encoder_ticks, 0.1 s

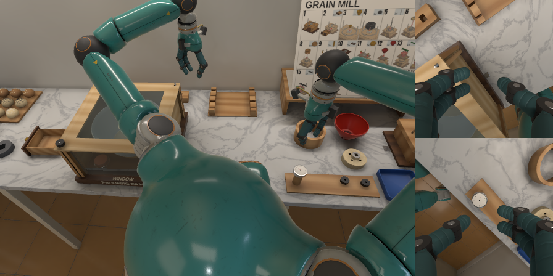R joints 120 42 -84 101 115 -83 82, 384 4 1083, 0 1 -100, 100 1 0, 34, tips 0 -26 145, 12 25 146, -12 25 146. L joints 84 109 -53 110 -65 103 -58, 331 433 1143, 0 -1 -100, 9 -100 1, 34, tips 0 26 145, 12 -25 146, -12 -25 147. Torso joints 479. Base. Camera -159 -175 1667, 43 50 -75, 71 -70 -6
3418,2522,1094,3199,3354,1102,2984,34,0,-26,145,12,25,146,-12,25,146,3009,3292,1440,3299,1309,3222,1388,34,0,26,145,12,-25,146,-12,-25,147,479,0,0,2048

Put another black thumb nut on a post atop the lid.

3417,2528,1093,3212,3352,1105,2991,34,0,-27,145,12,26,147,-12,25,147,3008,3287,1441,3305,1309,3219,1399,36,0,28,145,12,-27,146,-12,-27,147,478,0,0,2048
